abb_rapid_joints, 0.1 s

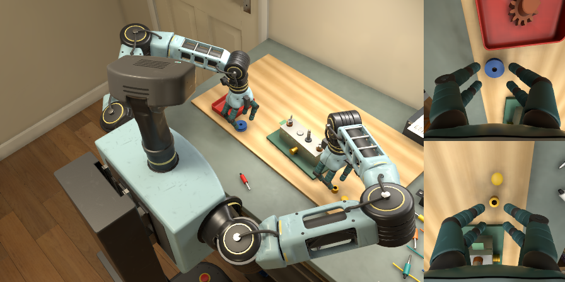R joints 108 40 -113 101 -78 76 62, 476 -155 59, 0 0 -100, -100 9 0, 30, tips 19 -23 131, 19 23 131, -19 23 131, -19 -23 131. L joints 111 52 -116 111 -81 77 50, 448 207 58, 0 0 -100, 100 -8 0, 46, tips 19 31 131, 19 -31 131, -19 -31 131, -19 31 131. Torso joints 660. Base. Camera -168 -531 1033, 37 56 -75, 77 -63 -9
T_ROB_R: MoveAbsJ [108.1,39.6,-113.4,101.2,-78.3,75.9,62.4], vmax, fine, tool0;
T_ROB_R: g_MoveTo 30.0;
T_ROB_R: Set_thumb [18.5,-22.9,130.9];
T_ROB_R: Set_index [18.6,23.3,131.1];
T_ROB_R: Set_middle [-18.6,23.1,131.0];
T_ROB_R: Set_ring [-18.6,-22.8,131.2];
T_ROB_L: MoveAbsJ [110.9,51.8,-116.0,110.8,-81.2,76.6,50.3], vmax, fine, tool0;
T_ROB_L: g_MoveTo 45.5;
T_ROB_L: Set_thumb [18.7,30.9,131.1];
T_ROB_L: Set_index [18.6,-30.8,131.0];
T_ROB_L: Set_middle [-18.6,-31.0,130.8];
T_ROB_L: Set_ring [-18.6,30.8,131.2];
Set_torso [659.7];
Set_base [0.0,0.0,0.0];

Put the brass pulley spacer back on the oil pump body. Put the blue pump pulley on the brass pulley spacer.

T_ROB_R: MoveAbsJ [107.9,39.6,-113.5,101.3,-78.5,75.7,62.5], vmax, fine, tool0;
T_ROB_R: g_MoveTo 30.3;
T_ROB_R: Set_thumb [18.5,-23.0,130.9];
T_ROB_R: Set_index [18.6,23.6,130.6];
T_ROB_R: Set_ring [-18.6,-22.8,131.1];
T_ROB_L: MoveAbsJ [110.6,51.8,-116.1,110.7,-81.4,76.5,50.3], vmax, fine, tool0;
T_ROB_L: g_MoveTo 45.6;
T_ROB_L: Set_thumb [18.7,31.0,131.1];
T_ROB_L: Set_index [18.6,-30.9,131.0];
T_ROB_L: Set_middle [-18.6,-31.1,130.8];
T_ROB_L: Set_ring [-18.6,30.9,131.1];
Set_base [0.0,-0.1,0.0];
